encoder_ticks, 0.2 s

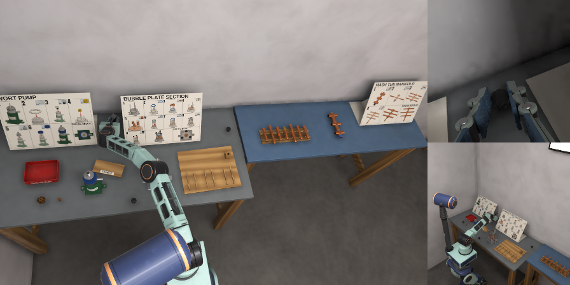R joints -9 81 40 48 72 -44 92, 853 244 42, 77 -12 -62, -16 -99 0, 26. Torso joints 353. Base. Camera -142 161 1598, 44 -25 -86, -20 -96 18
1942,2974,2509,2597,2862,1549,3092,26,353,0,0,2048

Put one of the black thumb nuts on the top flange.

1942,2974,2509,2597,2862,1548,3091,15,353,0,0,2048
